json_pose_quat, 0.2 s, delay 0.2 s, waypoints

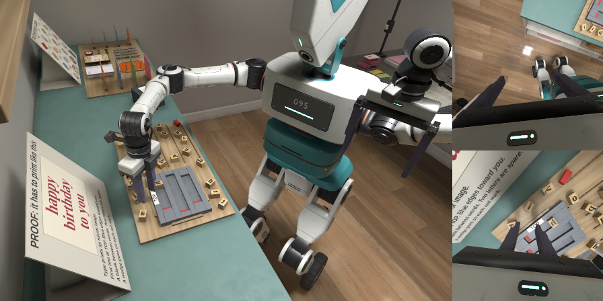R 571 -247 73, -1 0 -100, -97 -26 1, 42. L 280 265 335, 0 0 -100, 0 -100 0, 128. Base. Camera 928 330 779, -61 -48 -63, -64 76 5
{"right": {"position": [0.571, -0.247, 0.073], "rotation": [0.001, 0.793, -0.610, -0.004], "gripper": 0.042}, "left": {"position": [0.280, 0.265, 0.335], "rotation": [0.000, -1.000, 0.000, -0.001], "gripper": 0.128}, "base": [0.000, 0.000, 0.000]}

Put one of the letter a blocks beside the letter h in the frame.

{"right": {"position": [0.615, -0.226, 0.063], "rotation": [-0.002, 0.909, -0.416, 0.000]}, "base": [-0.001, 0.000, 0.000]}
